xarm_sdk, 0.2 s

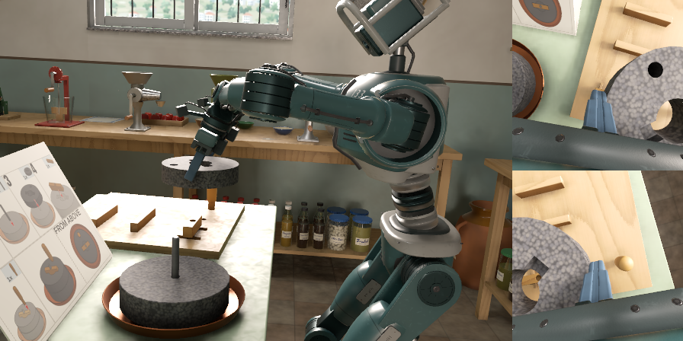R 505 -109 185, 40 -4 -92, -4 -100 3, 0. L 508 109 187, 40 4 -92, 1 -100 -4, 0. Base. Camera 265 1254 473, 7 -97 -22, -100 -9 5
right.set_servo_cartesian([505.3, -108.6, 184.9, 178.0, -23.6, -1.4])
right.set_gripper_position(0)
left.set_servo_cartesian([507.8, 109.1, 186.7, -177.5, -23.6, -0.5])
left.set_gripper_position(0)
base.move(0.0, 0.0, 0.0)

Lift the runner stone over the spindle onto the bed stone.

right.set_servo_cartesian([501.6, -88.7, 198.0, 180.7, -24.7, -0.5])
right.set_gripper_position(1)
left.set_servo_cartesian([504.8, 91.0, 199.8, -180.4, -24.9, -0.4])
left.set_gripper_position(1)
base.move(-0.6, 7.2, 0.1)
